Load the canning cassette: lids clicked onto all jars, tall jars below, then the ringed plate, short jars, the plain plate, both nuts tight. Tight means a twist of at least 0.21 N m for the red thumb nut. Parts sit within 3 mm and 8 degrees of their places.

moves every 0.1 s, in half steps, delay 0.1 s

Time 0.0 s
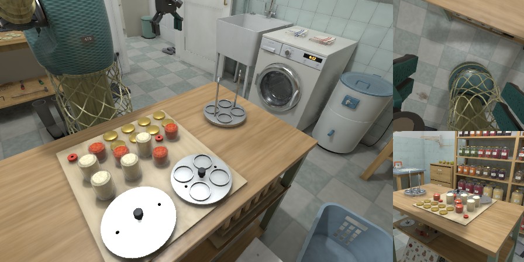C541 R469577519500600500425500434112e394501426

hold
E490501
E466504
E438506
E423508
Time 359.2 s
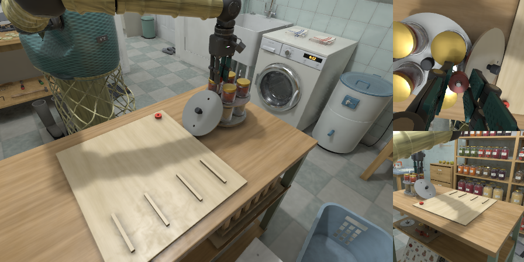C541 R524592435500600500427500432027e412524395

R503498500500398500500
R503498500498414499500
R503498500498436499500
R503498500500464500500
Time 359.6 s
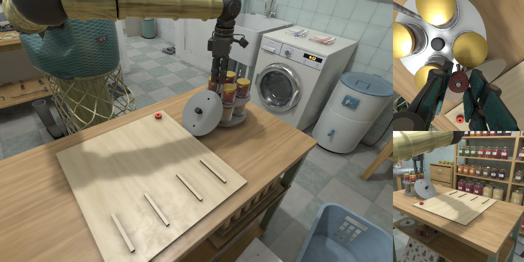C541 R524592435500600500482500402027e412527394

hold
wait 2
R500500500500500500500
hold
hold
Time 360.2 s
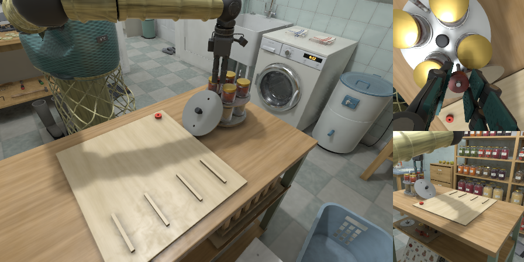C541 R524592435499600500488500401027e412527394

hold
R500500500500500500500
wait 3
R500500500500502500510
R500500500500502500509
hold
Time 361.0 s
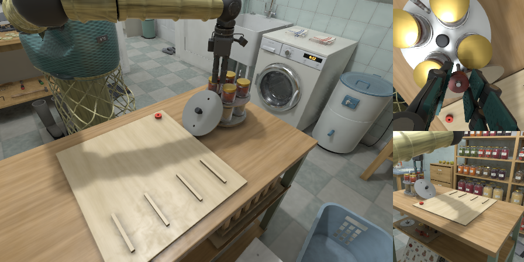C541 R524592435499600500488500401035e412527394

R500500503500500500500
R500498503500510500500e499486504
R500498503500546500500e498456514
R502498501500580500500
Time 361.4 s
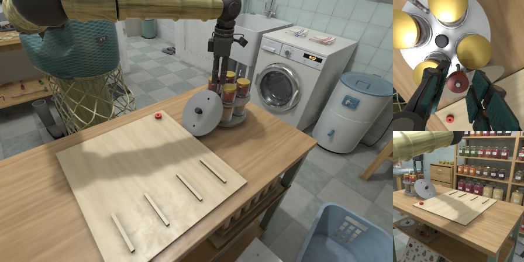C541 R524592435500600500481500402036e412523395

R502498501500598500500
R500500500500604500500
R500498500500604500500
R500498503500606500500
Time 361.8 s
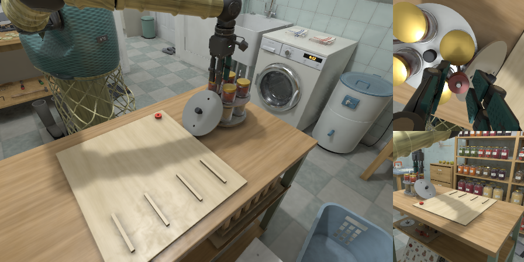C541 R525592435500600500420500440036e412517398

R500500503500606500500
R500500500500606500500
R498500499500606500500
R500498500500606500500
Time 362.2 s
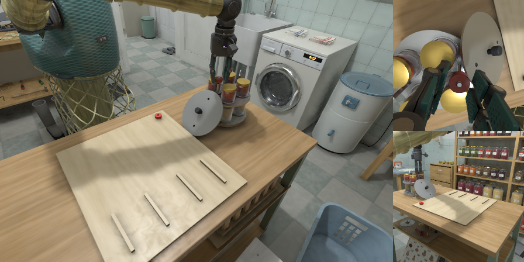C541 R525592435500600500401500516036e412512400

R500498503500604500500e502466520
R499500502500604500500
R500498500500606500500
R498500499500606500500
